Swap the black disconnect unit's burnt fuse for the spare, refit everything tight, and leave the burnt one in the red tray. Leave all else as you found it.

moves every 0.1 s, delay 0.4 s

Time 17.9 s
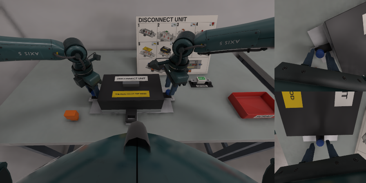C550 R536603335500600500475500597038e597521300 L451607334500600500580499441038e391528294 E500550

hold
hold
hold
hold
R500500500500497500500
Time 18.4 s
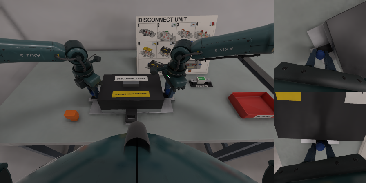C550 R536607335500600500473500596027e596523301 L451607334501600500580499441026e391529294 E500550

R500500500500476500500
R500500500500453500500e500500500 L500500500500496500500
R500499500500444500500 L500500500500475500500e502496501
R500499500500441500500 L500500500500453500500
R500499500500442500500 L500500500500444500500
R500499500500442500500 L500500500500442500500e502497501
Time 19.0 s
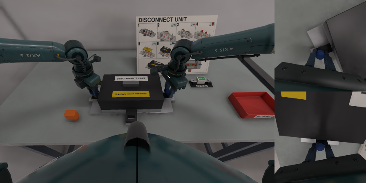C550 R536607335500600500450500587026e596523300 L451607334501600500581499441026e391529294 E500550

R500499500500441500500 L500500500500442500500
R500499500500441500500 L500500500500441500500
R500499500500441500500e500501500 L501500500500441500500
R500499500500441500500 L501500500500441500500e502496501
R500499500500441500500 L501500500500441500500
